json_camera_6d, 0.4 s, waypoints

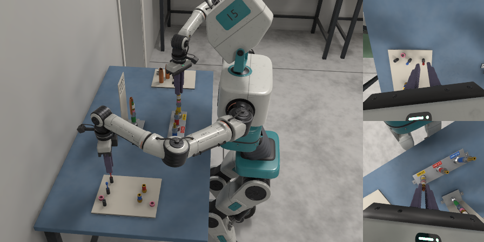R -13 -144 1785, -1 79 62, -66 46 -60, 11. L -289 185 1485, -1 78 62, -8 -62 78, 24. Base. Camera 2008, 1 -78 -62
{"right": {"position": [-0.013, -0.144, 1.785], "rotation": [0.750, 0.414, -0.515, -0.661, 0.457, -0.595], "gripper": 0.011}, "left": {"position": [-0.289, 0.185, 1.485], "rotation": [-0.997, 0.042, -0.067, -0.079, -0.622, 0.779], "gripper": 0.024}, "base": [0.000, 0.000, 0.000]}

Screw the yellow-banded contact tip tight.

{"right": {"position": [-0.012, -0.144, 1.786], "rotation": [0.151, 0.613, -0.775, -0.988, 0.084, -0.126], "gripper": 0.023}, "left": {"position": [-0.288, 0.184, 1.485], "rotation": [-0.997, 0.042, -0.068, -0.079, -0.622, 0.779], "gripper": 0.024}, "base": [0.000, 0.000, -0.001]}
